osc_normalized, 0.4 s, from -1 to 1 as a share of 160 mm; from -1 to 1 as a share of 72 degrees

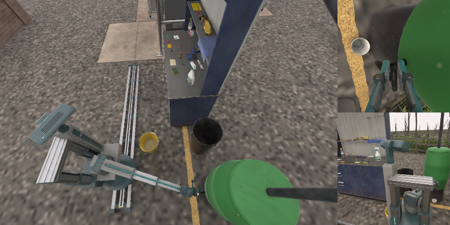R 979 -279 403, 58 4 -81, 81 4 58, 16. Base. Camera 685 -239 2069, 2 51 -86, 100 -7 -2

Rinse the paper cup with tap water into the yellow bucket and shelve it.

[0.010, -0.002, 0.006, -0.002, 0.001, -0.053, 0.99, 0.000, 0.000, 0.000]
